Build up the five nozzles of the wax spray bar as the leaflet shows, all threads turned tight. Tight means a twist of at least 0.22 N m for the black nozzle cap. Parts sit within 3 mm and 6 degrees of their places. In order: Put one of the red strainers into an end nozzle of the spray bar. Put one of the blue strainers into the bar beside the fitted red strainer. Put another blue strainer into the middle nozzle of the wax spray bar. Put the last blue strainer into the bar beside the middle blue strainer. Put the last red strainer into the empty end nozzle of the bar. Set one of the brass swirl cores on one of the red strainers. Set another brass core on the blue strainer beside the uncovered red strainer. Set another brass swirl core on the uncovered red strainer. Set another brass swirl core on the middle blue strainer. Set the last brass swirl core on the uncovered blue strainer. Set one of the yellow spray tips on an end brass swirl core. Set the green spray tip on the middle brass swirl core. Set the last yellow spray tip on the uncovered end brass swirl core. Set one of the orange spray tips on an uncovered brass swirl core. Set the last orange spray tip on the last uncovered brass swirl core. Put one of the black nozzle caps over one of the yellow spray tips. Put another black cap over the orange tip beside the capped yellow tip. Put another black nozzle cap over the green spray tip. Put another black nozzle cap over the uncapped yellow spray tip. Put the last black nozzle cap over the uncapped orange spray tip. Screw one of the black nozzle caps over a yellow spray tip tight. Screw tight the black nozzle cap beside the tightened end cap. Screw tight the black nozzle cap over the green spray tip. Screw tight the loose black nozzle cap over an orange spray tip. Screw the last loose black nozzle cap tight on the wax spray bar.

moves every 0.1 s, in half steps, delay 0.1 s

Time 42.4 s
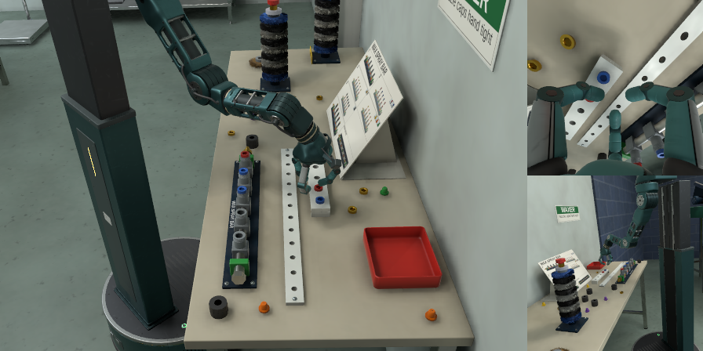C535 R524704518499600500400499493034t500474637i522513636m478513636e456648561

R518534501
R504522499
hold
hold
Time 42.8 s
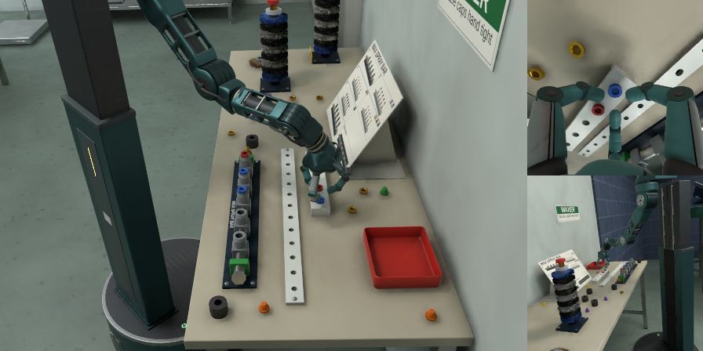C535 R528710518499600500400500491034t500474637i522513636m478513636e461644559

hold
R500510500
R500520500
R500526500
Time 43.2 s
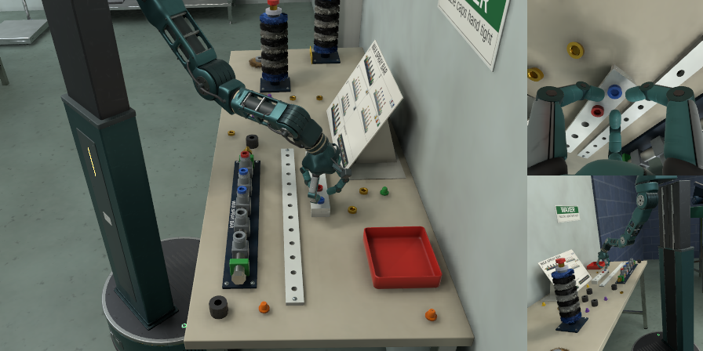C535 R528711518500600500400500491034t500474637i522513636m478513636e461644559

R500528500
R500522500
R500514500
R500506500
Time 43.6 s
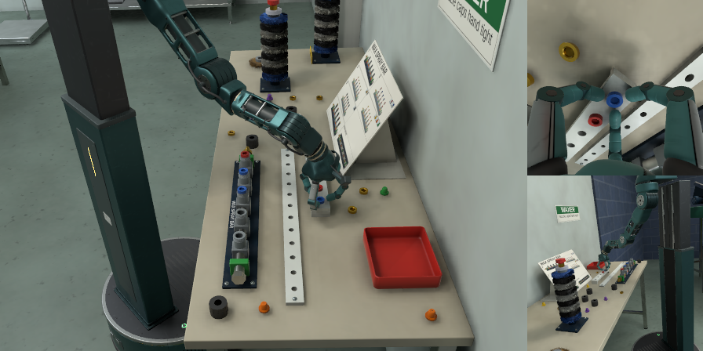C535 R528716518500600500400500491034t500474637i522513636m478513636e462642558

hold
hold
Rt500505500i496498500m504498500
hold
Ri496498500m504498500
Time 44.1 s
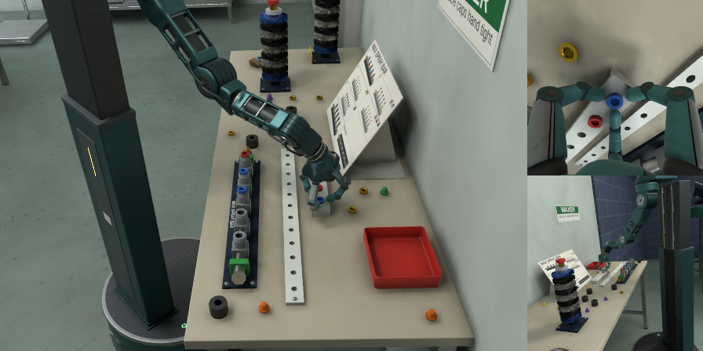C535 R528717518500600500400500491032t500475636i521512636m479512636e462642558

Rt500503500i496498500m504498500
Rt500503500i496498500m504498500
Rt500503500i496498500m504498500
Rt500499500i499500500m501500500
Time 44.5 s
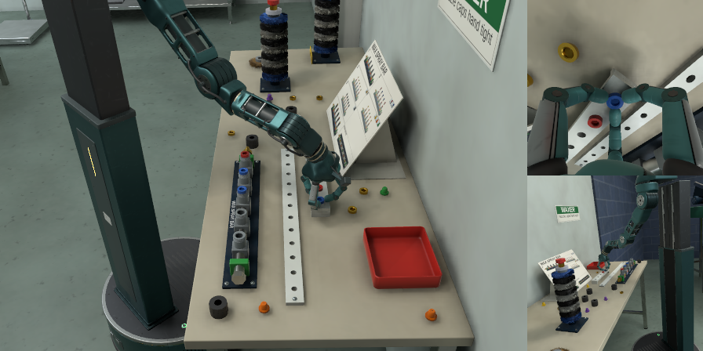C535 R528717518500600500400500491022t500481636i517510636m483510637e462642558

Rt500501498i496498497m504498497
Rt500504497i493496495m507496495
Rt500506496i492495494m508495494
R500492500
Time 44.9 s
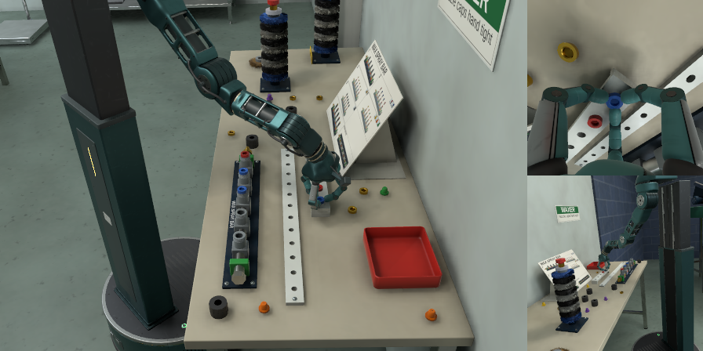C535 R528717518500600500400500491020t500481636i515509636m484509636e462642558

R500476500
R495456497m507496496
R487436494t500504498
R464428482500498500500
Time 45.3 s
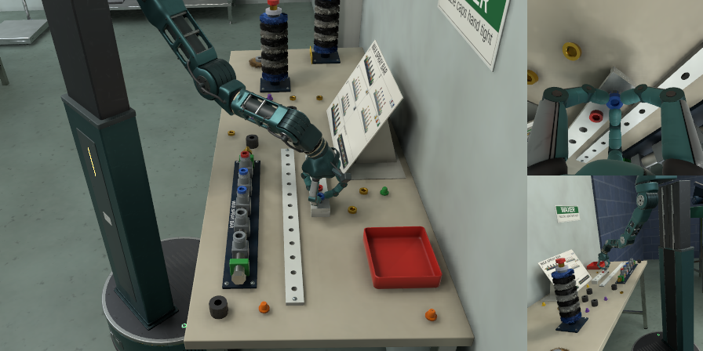C535 R528712518500600500400500491019t500482635i515509635m485509635e461644559

R431430467
R403440454
R389450446
R385458443
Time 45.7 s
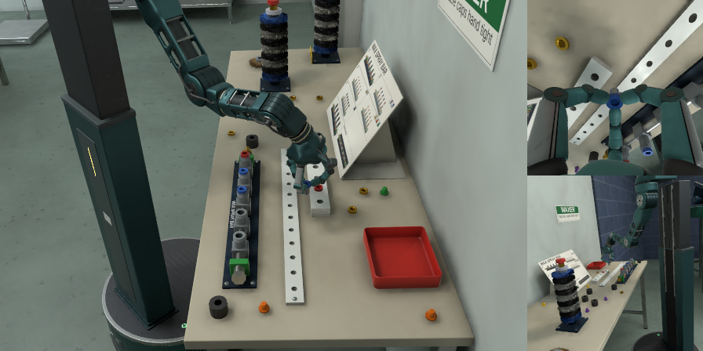C535 R516698512500600500401500490019t500482635i515509635m485509636e453648558

R383462443
R387468444
R392476447
R409490455
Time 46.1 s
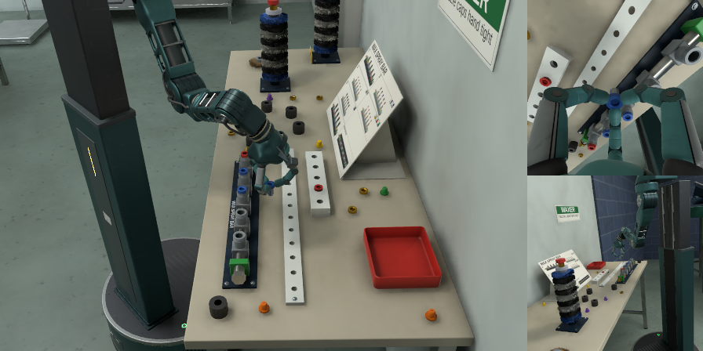C535 R492690500501600500401501490019t500482635i515509635m485509636e442651554

R429506465
R456520479
R480526491
R498520498
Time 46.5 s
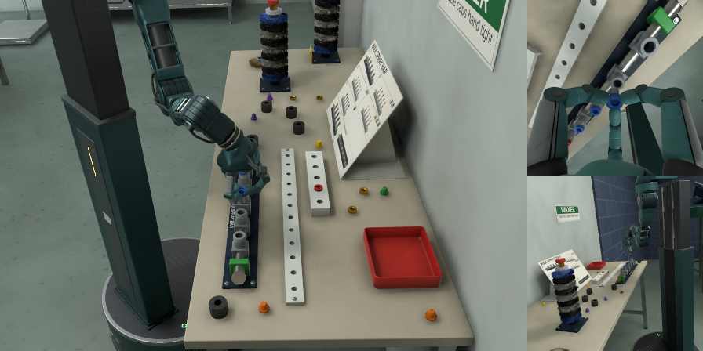C535 R477691493500600500401500490019t500482635i515509635m485509636e435651550

R500510500
R500502500
hold
hold
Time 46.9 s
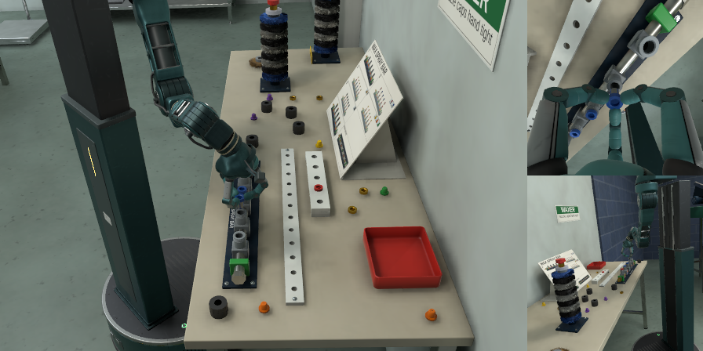C535 R476693493500600500401500490019t500482635i515509635m485509636e435651551

hold
R500502500
R500506500
R500510500
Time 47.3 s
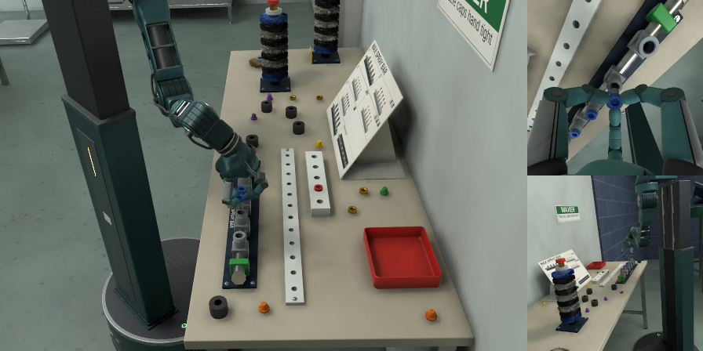C535 R476694493500600500401500490019t500482635i515509635m485509636e435651551

R500512500
R500512500
R500512500
R500512500i493495496m507495495
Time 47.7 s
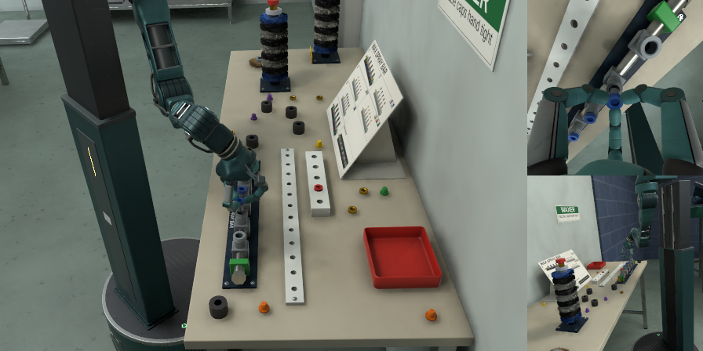C535 R476696493500600500401500490019t500482635i515509635m485509636e435651551

R500512500
R500512500
R500512500
R500512502i493495495m507495495
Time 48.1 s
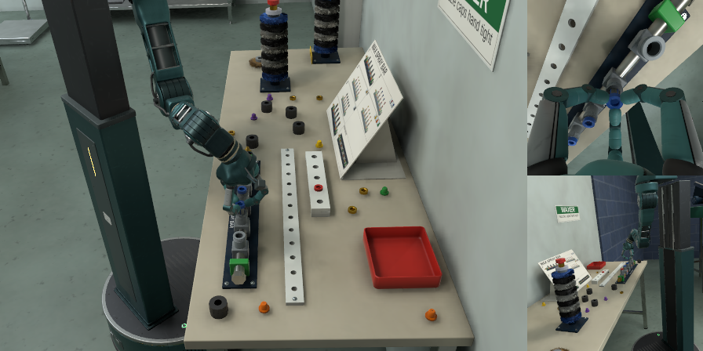C535 R476699493500600500401500490019t500481635i515509636m485509635e435652551

R500512502
R500512500i494495495m507495495
R500512500i494495495m507495495
R500512500i494495495m507495495
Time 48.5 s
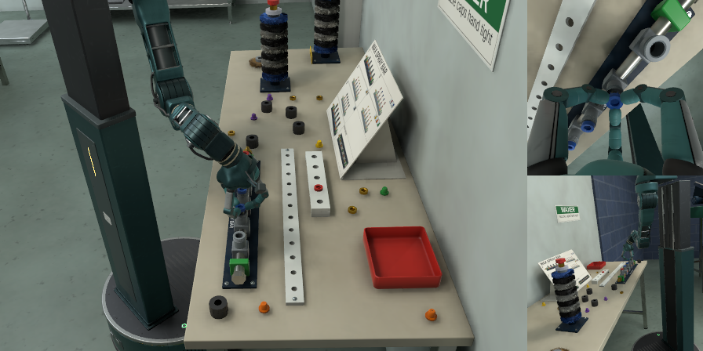C535 R476701493500600500401500490019t500481635i515509635m485509635e435652552

R498512500i494495495m507495495
R498510500i494495495m507495495
Ri494495495m507495495
Ri494495496m507494495
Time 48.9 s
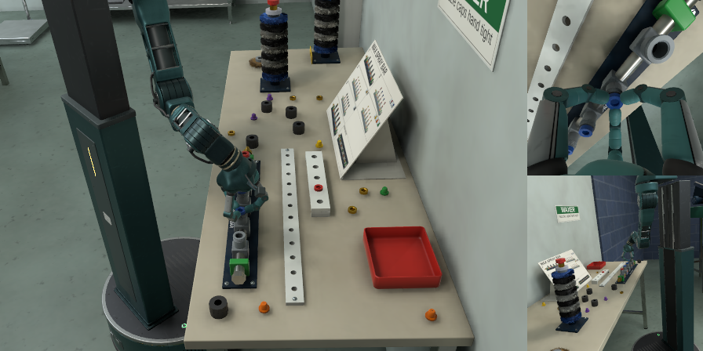C535 R476703493500600500401500490019t500481635i515509635m485509635e435652552

Ri494495496m506495495
Ri494495496m506494496
R500500500500502500500t500502499i497497498m503497498
R500500500500506500500t500499500i499500500m501500500
R502500500500506500500i501500500m499500500
R502500502500504500500t500498500i501501500m499501500
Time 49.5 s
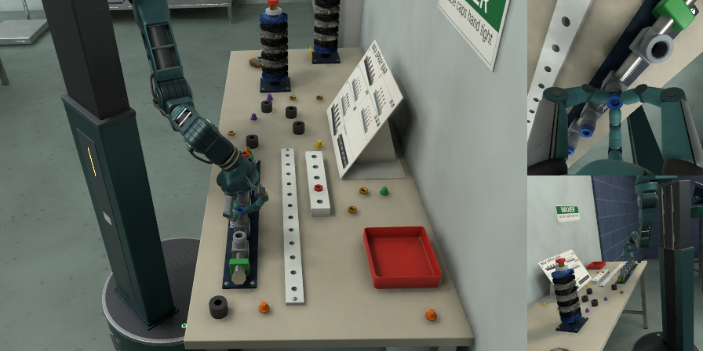C535 R476703493500600500400500492020t500481635i515509635m484509636e434652552

Rt500498500i502501500m498501500
Rt500497500i502501500m498501500
R500492500t500496500i505503500m495503500
R500478500t500497501m494503501
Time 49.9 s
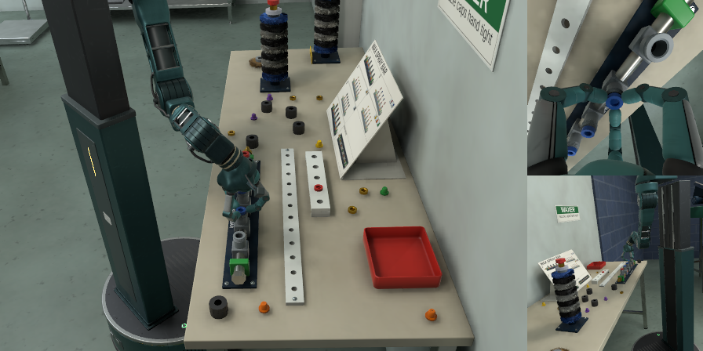C535 R476703493500600500400500493024t500478636i517510636m483510635e434652553

R512466508i503502501m496502501
R533460525
R561470546
R586486564
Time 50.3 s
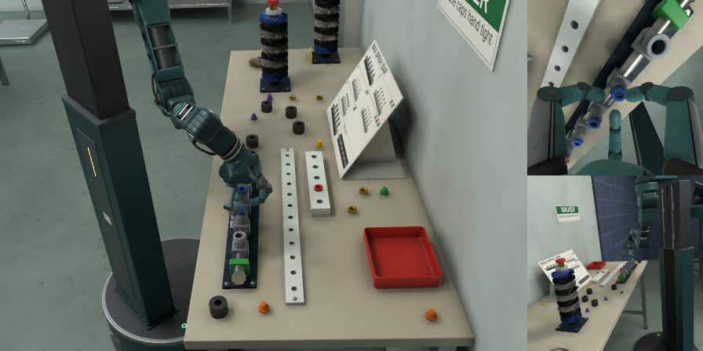C535 R479697495500600500400500493033t500475636i521512636m478513636e436652553

R602502576
R607510581500498500500
R607516581
R605520580
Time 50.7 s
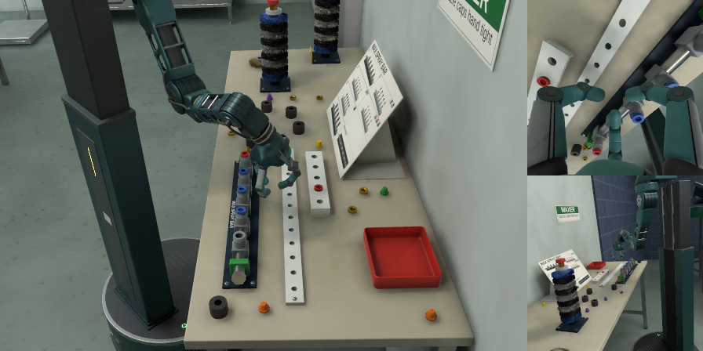C535 R499697509500600500400500493034t500475637i522512637m478513636e444654560

R603522578
R598526573
R581532561
R560538544
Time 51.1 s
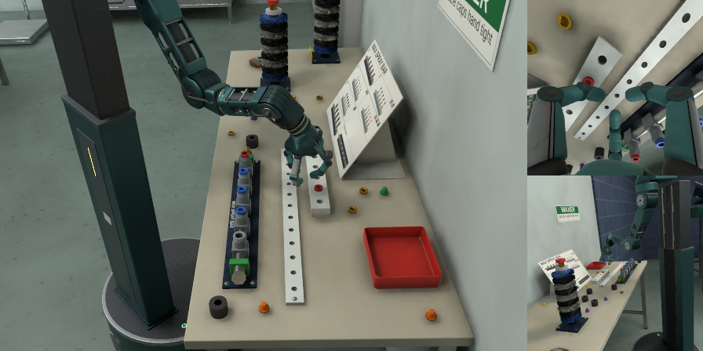C535 R520701525499600500400499492034t500475637i522512637m478513636e453653566

R537538528
R516532511500498498500
R502520502
hold
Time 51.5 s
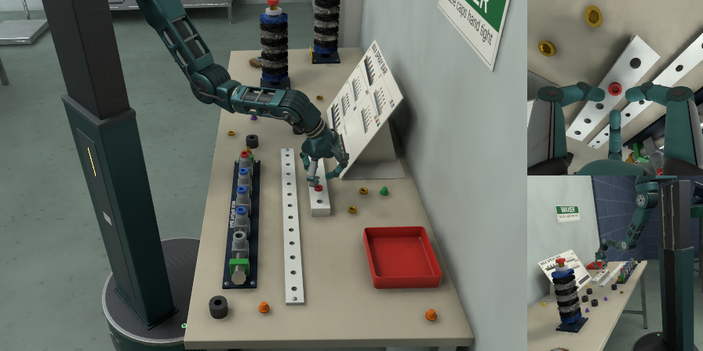C535 R529709532499600500400499492034t500475637i522512637m478513636e458651568

hold
R500500500
hold
R500506500
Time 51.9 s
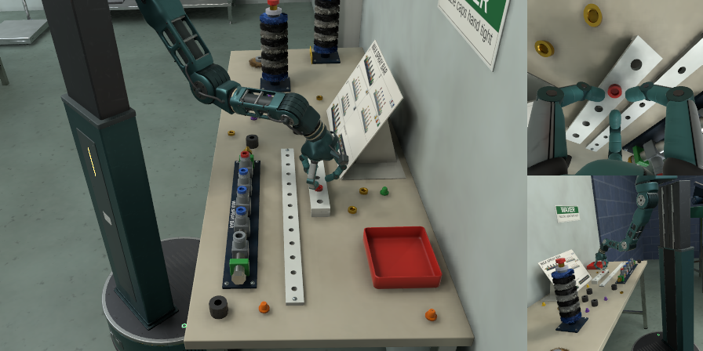C535 R529710532500600500400500492034t500475637i522512637m478513636e457651568

R500514500
R500522500
R498528500
R498526500
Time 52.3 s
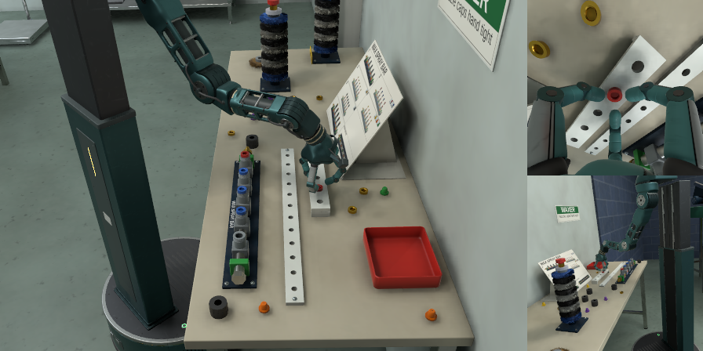C535 R529713531500600500400500492034t500475637i522512637m478513636e458651568

R500520500
R500512500
hold
hold
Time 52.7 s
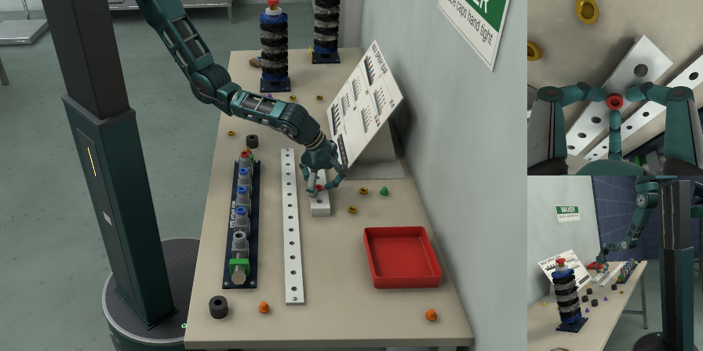C535 R529717531500600500400500492033t500475636i522512636m478513636e458651568

Rt500504500i498499500m502499500
Rt500506500i496497500m504498500
hold
Rt500504500i496498500m504498500
Rt500503500i496498500m504498500
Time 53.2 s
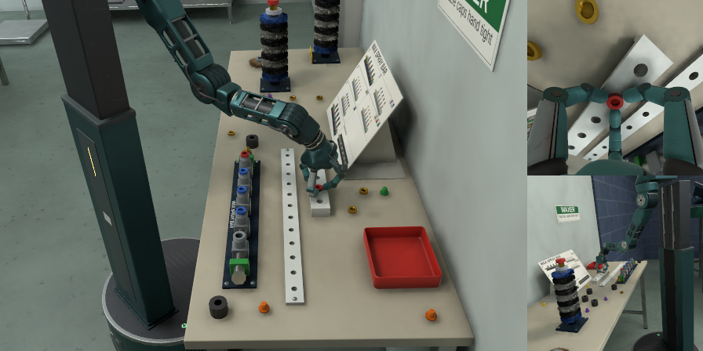C535 R529717531500600500400500492025t500480636i518511636m481511636e458651568

Rt500498500i496498500m504498500
Rt500499500i499500500m501500500
Rt500502499i497498498m503498498
Rt500505497i494496495m506496495
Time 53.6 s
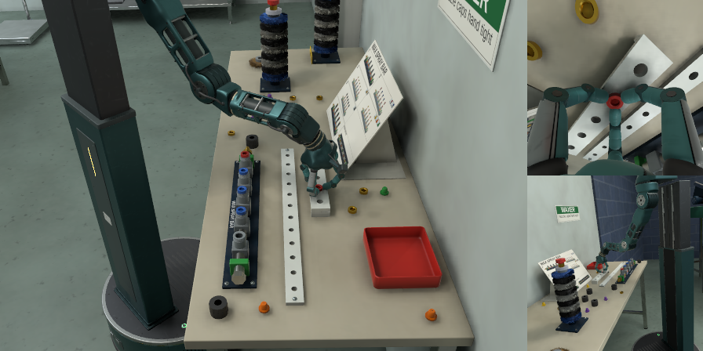C535 R529717532500600500400500492022t500480637i516509637m483510637e458651568

Rt500506496i492495494m508495494
R500498500
R500486500i493496496m507496496
R500470500t500504498
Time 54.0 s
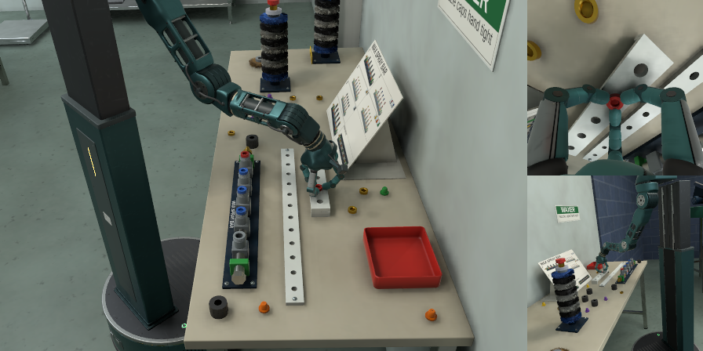C535 R529717532500600500400500492019t500482635i515509635m484509635e458651568

R497448494
R487434486
R467432461
R445442436
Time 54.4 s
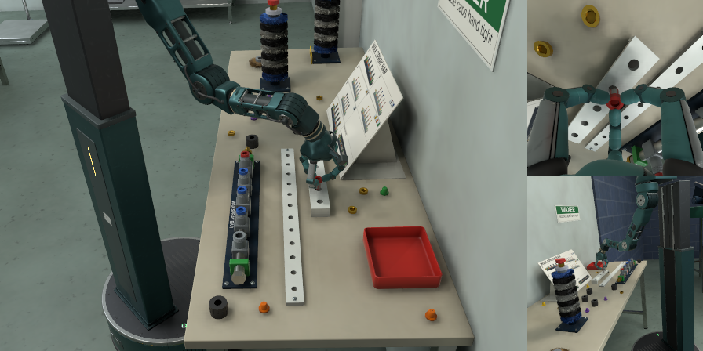C535 R528708530500600500400500492019t500482635i515509635m484509635e457651568

R427452417
R419462408
R417470405
R417472405500502500500
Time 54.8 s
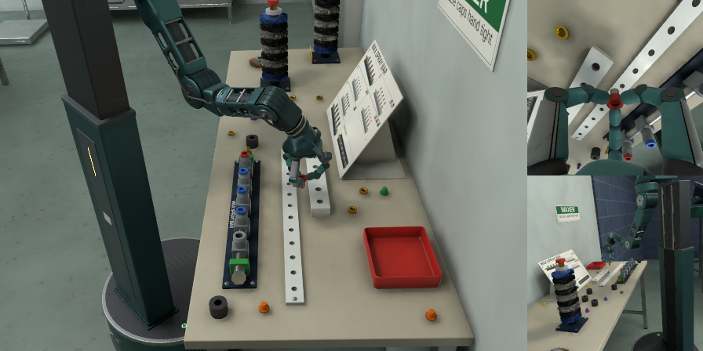C535 R514697515500600500400500492019t500482635i515509635m484509635e451651561

R417474405
R417474405
R417476407
R417476407
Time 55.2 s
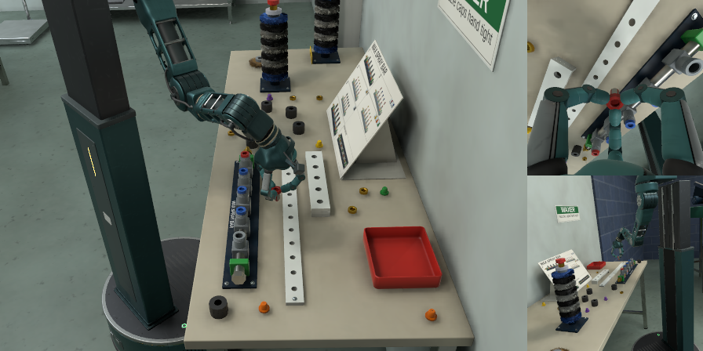C535 R497692496501600500400501493019t500482635i515509635m484509635e445647550

R424482412
R432492420
R445508438
R460520456
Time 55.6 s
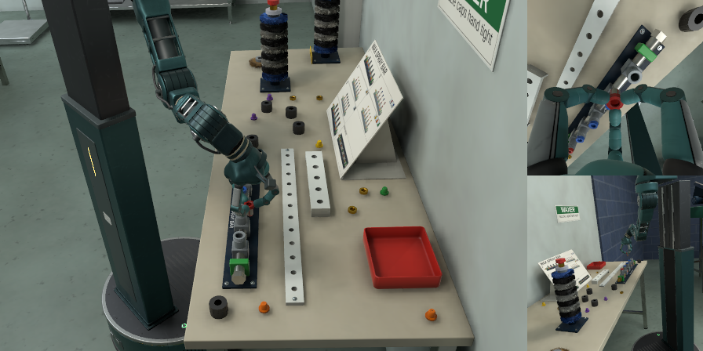C535 R481688478501600500400501492019t500482635i515509635m484509635e440638538

R480526477
R495522493
R500512500
hold
